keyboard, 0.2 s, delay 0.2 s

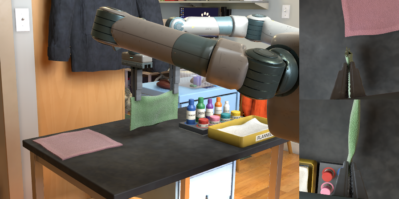R 102 335 1650, 0 100 1, -63 -1 77, 5. L -46 337 1526, 0 100 0, -63 0 77, 5. Base. Camera 1274, 0 22 98, 100 -1 0

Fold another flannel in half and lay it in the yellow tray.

R> d26 r4 s24 x1 L> d25 r4 s25 x1
